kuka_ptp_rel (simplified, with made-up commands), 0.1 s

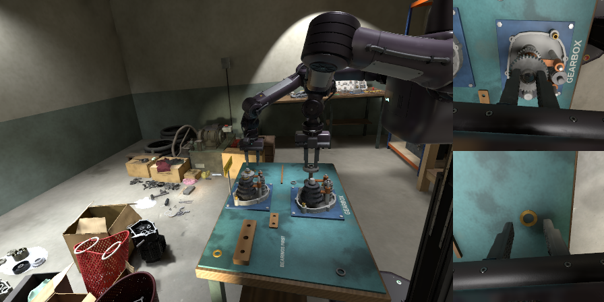R joints 92 22 -123 56 -63 19 38, 617 -234 49, 0 0 -100, 100 0 0, 41. L joints 109 8 -110 111 -68 11 98, 364 -19 144, 0 0 -100, -100 6 0, 21. Torso joints 768. Base. Camera 439 776 508, 27 -90 -35, -96 -25 -10

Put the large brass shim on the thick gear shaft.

R: PTP_REL {A1 0.80, A2 -0.39, A3 -1.31, A4 0.01, A5 0.39, A6 1.35, A7 0.24}
L: PTP_REL {A1 0.45, A2 0.15, A3 0.26, A4 0.15, A5 -0.15, A6 0.49, A7 0.05}
L: GRIP(11.9)
SET_torso({t1 -3.5})
